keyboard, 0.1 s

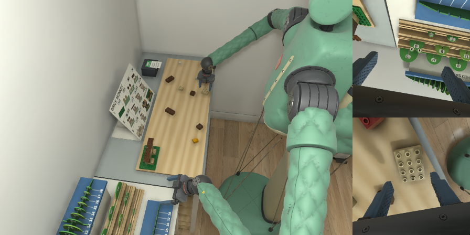R 192 1283 1351, 0 100 0, 90 0 -45, 64. L -55 1161 528, -74 64 18, -24 0 -97, 110. Base. Camera 2112, -1 77 64, 100 1 0

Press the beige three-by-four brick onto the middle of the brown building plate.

R> d2 f3 w4
